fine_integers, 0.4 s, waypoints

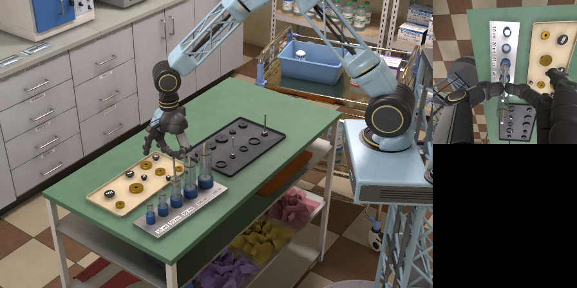R 723 9 216, -3 2 -100, 80 -60 -4, 0, tips 0 -14 159, 30 95 177, 0 9 161, -30 95 176. Camera 465 1643 1300, 6 -84 -53, -100 -7 0
72349,873,21636,-27806,-13910,308,0,0,-1378,15870,3034,9478,17653,0,945,16104,-3034,9502,17591

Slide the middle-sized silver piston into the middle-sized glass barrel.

72289,893,15363,-27810,-13919,323,0,0,718,14287,3034,9464,17663,0,-2371,13411,-3034,9511,17583
